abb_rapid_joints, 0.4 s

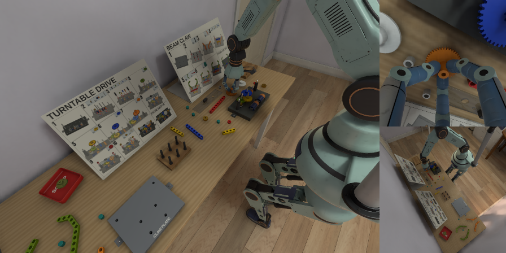R joints 17 35 105 6 30 -108, 436 -148 745, 0 0 -100, 9 100 0, 9, tips 0 -12 146, 12 7 146, -10 6 147. Torso joints 193. Base. Camera 108 572 1355, 44 -48 -76, -79 -62 -6
MoveAbsJ [17.4,34.6,105.4,6.4,29.9,-107.7], vmax, fine, tool0;
g_MoveTo 9.3;
Set_thumb [0.0,-12.1,146.1];
Set_index [12.4,6.7,146.3];
Set_middle [-10.2,5.7,146.5];
Set_torso [192.8];
Set_base [0.0,0.0,0.0];

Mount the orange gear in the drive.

MoveAbsJ [17.4,33.7,105.5,6.3,30.7,-107.6], vmax, fine, tool0;
g_MoveTo 0.0;
Set_thumb [0.0,-4.2,142.1];
Set_index [1.2,1.3,140.2];
Set_middle [1.1,-0.8,140.3];
Set_base [0.0,0.1,0.0];
